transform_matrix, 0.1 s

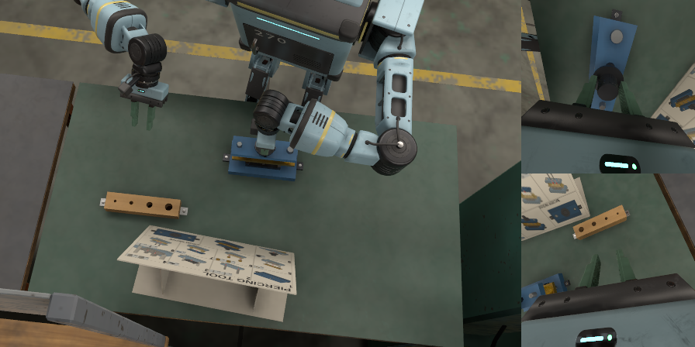R 463 -280 1069, 57 6 -82, 9 -100 -1, 30. L 372 39 1009, 0 0 -100, 98 21 0, 40. Base. Camera 946 157 2349, -34 -7 -94, -35 94 5
right matrix: 0.815 0.086 0.573 0.463 0.065 -0.996 0.057 -0.280 0.576 -0.009 -0.817 1.069; gripper: 0.030
left matrix: -0.211 0.977 -0.001 0.372 0.977 0.211 0.002 0.039 0.002 -0.001 -1.000 1.009; gripper: 0.040
base: 0.000 0.000 0.000

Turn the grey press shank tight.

left matrix: -0.522 0.853 -0.001 0.372 0.853 0.522 0.001 0.038 0.002 0.000 -1.000 1.009
